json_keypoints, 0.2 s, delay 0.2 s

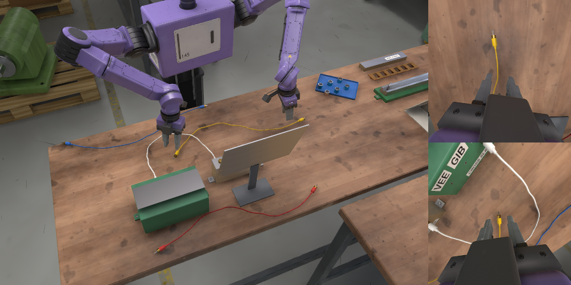R 395 -252 85, 13 -13 -98, -68 -73 0, 34. L 471 228 88, 5 16 -98, 96 -30 0, 34. Base. Camera 1216 -493 1069, -58 30 -76, 47 89 -1
{"right": {"points": [379.8, -236.7, 202.6, 413.7, -232.0, 84.4, 376.7, -271.6, 84.6]}, "left": {"points": [465.1, 208.3, 206.3, 497.3, 220.0, 88.2, 445.5, 236.0, 88.1]}, "base": [0.0, 0.0, 0.000]}

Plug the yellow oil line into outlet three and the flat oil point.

{"right": {"points": [372.2, -217.8, 183.1, 406.0, -216.3, 64.8, 364.8, -251.6, 65.1]}, "left": {"points": [472.8, 284.4, 187.6, 498.6, 306.1, 69.3, 444.4, 305.2, 69.7]}, "base": [0.2, 0.0, 0.001]}
